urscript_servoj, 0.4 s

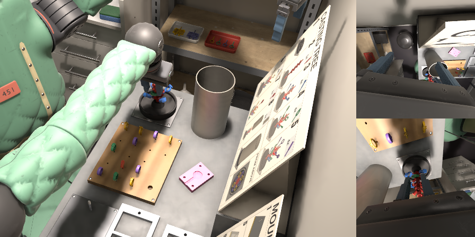R joints 110 15 -89 120 -70 71 -1, 476 197 117, -7 24 -97, -97 -26 0, 28. L joints 145 53 -124 94 120 -100 34, 722 416 321, 0 0 -100, 0 -100 0, 110. Torso joints 460. Camera 950 -413 899, -35 55 -76, 81 58 5
servoj([1.9239, 0.2684, -1.5468, 2.0956, -1.2208, 1.2442, -0.0124]) # right
rq_move(191) # right
servoj([2.5245, 0.9322, -2.1696, 1.6473, 2.1004, -1.7437, 0.5954]) # left
rq_move(0) # left
set_torso([0.460])

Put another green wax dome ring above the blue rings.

servoj([1.9904, 0.3361, -1.5936, 2.0575, -0.9912, 1.3429, 0.3127]) # right
servoj([2.5231, 0.9336, -2.1704, 1.6491, 2.0991, -1.7415, 0.5955]) # left
set_torso([0.462])
